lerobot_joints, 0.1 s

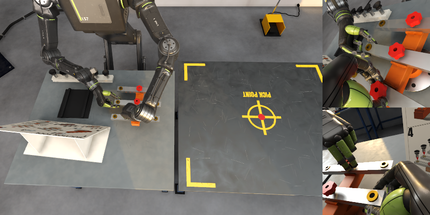R joints 23 20 -57 105 10 -38 90, 431 107 81, 2 84 -54, 100 -2 -1, 13, tips 16 26 124, 15 64 125, 6 45 62, -10 43 56, -22 42 51. L joints 76 32 -87 53 119 -90 -109, 516 211 103, 2 -1 -100, 60 80 0, 25, tips 16 -26 124, 24 -66 125, 7 -67 125, -10 -42 56, -22 -41 51. Torso joints 413. Base. Camera 898 385 965, -45 -4 -89, -4 100 -3
{"right_j1.pos": 22.5, "right_j2.pos": 19.7, "right_j3.pos": -57.5, "right_j4.pos": 104.8, "right_j5.pos": 10.4, "right_j6.pos": -37.5, "right_j7.pos": 90.5, "right_grip.pos": 14, "right_thumb_x.pos": 16.3, "right_thumb_y.pos": 26.3, "right_thumb_z.pos": 123.6, "right_index_x.pos": 15.0, "right_index_y.pos": 64.5, "right_index_z.pos": 125.2, "right_middle_x.pos": 6.4, "right_middle_y.pos": 44.9, "right_middle_z.pos": 62.5, "right_ring_x.pos": -10.5, "right_ring_y.pos": 43.0, "right_ring_z.pos": 55.6, "right_little_x.pos": -21.8, "right_little_y.pos": 41.5, "right_little_z.pos": 51.2, "left_j1.pos": 76.1, "left_j2.pos": 32.4, "left_j3.pos": -86.8, "left_j4.pos": 53.4, "left_j5.pos": 118.7, "left_j6.pos": -89.8, "left_j7.pos": -109.3, "left_grip.pos": 26, "left_thumb_x.pos": 16.4, "left_thumb_y.pos": -26.4, "left_thumb_z.pos": 124.1, "left_index_x.pos": 24.4, "left_index_y.pos": -66.1, "left_index_z.pos": 125.0, "left_middle_x.pos": 6.8, "left_middle_y.pos": -66.9, "left_middle_z.pos": 125.1, "left_ring_x.pos": -10.2, "left_ring_y.pos": -42.1, "left_ring_z.pos": 56.2, "left_little_x.pos": -21.7, "left_little_y.pos": -41.0, "left_little_z.pos": 50.9, "t1.pos": 412.8, "forward.pos": 0.0, "left.pos": 0.0, "turn_left.pos": 0.0}

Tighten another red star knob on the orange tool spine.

{"right_j1.pos": 22.5, "right_j2.pos": 19.7, "right_j3.pos": -57.4, "right_j4.pos": 104.8, "right_j5.pos": 10.3, "right_j6.pos": -37.7, "right_j7.pos": 90.5, "right_grip.pos": 0, "right_thumb_x.pos": 20.8, "right_thumb_y.pos": 60.5, "right_thumb_z.pos": 109.6, "right_index_x.pos": 21.7, "right_index_y.pos": 31.7, "right_index_z.pos": 109.4, "right_middle_x.pos": 6.3, "right_middle_y.pos": 45.0, "right_middle_z.pos": 62.4, "right_ring_x.pos": -10.7, "right_ring_y.pos": 43.3, "right_ring_z.pos": 55.2, "right_little_x.pos": -20.9, "right_little_y.pos": 40.6, "right_little_z.pos": 51.9, "left_j1.pos": 77.7, "left_j2.pos": 22.7, "left_j3.pos": -89.0, "left_j4.pos": 42.3, "left_j5.pos": 112.2, "left_j6.pos": -103.8, "left_j7.pos": -132.2, "left_grip.pos": 11, "left_thumb_x.pos": 16.1, "left_thumb_y.pos": -45.4, "left_thumb_z.pos": 118.6, "left_index_x.pos": 23.0, "left_index_y.pos": -57.8, "left_index_z.pos": 122.8, "left_middle_x.pos": 6.3, "left_middle_y.pos": -57.4, "left_middle_z.pos": 122.0, "left_ring_x.pos": -10.6, "left_ring_y.pos": -42.4, "left_ring_z.pos": 55.9, "left_little_x.pos": -21.1, "left_little_y.pos": -40.4, "left_little_z.pos": 51.6, "t1.pos": 412.8, "forward.pos": 0.0, "left.pos": 0.0, "turn_left.pos": 0.0}
